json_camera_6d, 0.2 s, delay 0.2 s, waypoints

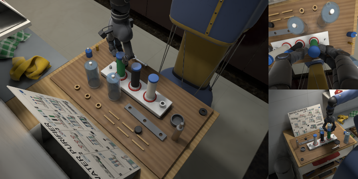R -53 -139 812, -3 58 82, -56 -69 46, 31, tips 0 -27 177, 15 26 179, -15 27 178. Camera 760, 4 -58 -82
{"arm": {"position": [-0.053, -0.139, 0.812], "rotation": [-0.830, 0.438, -0.345, -0.557, -0.690, 0.463], "gripper": 0.031, "thumb": [0.000, -0.027, 0.177], "index": [0.015, 0.026, 0.179], "middle": [-0.015, 0.027, 0.178]}}

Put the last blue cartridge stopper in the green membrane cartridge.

{"arm": {"position": [-0.053, -0.139, 0.815], "rotation": [-0.830, 0.437, -0.347, -0.557, -0.690, 0.463], "gripper": 0.017, "thumb": [0.000, -0.018, 0.174], "index": [0.015, 0.017, 0.176], "middle": [-0.015, 0.019, 0.176]}}
